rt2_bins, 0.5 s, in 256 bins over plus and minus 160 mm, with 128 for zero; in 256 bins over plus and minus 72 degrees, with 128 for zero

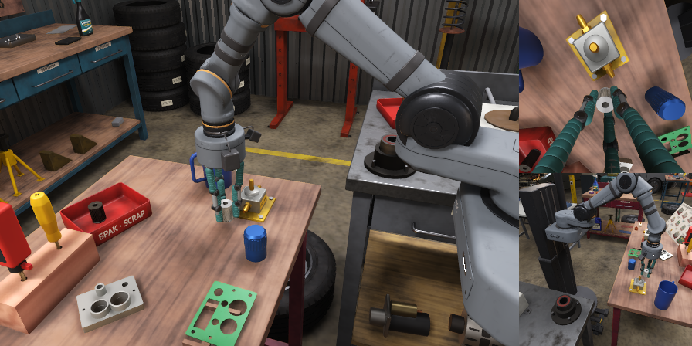R 599 -101 44, 1 0 -100, -98 -21 -1, 30. Base. Camera 279 552 582, 29 -80 -52, -95 -32 -3

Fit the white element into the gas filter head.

0 117 102 188 129 128 140 208 128 128 128
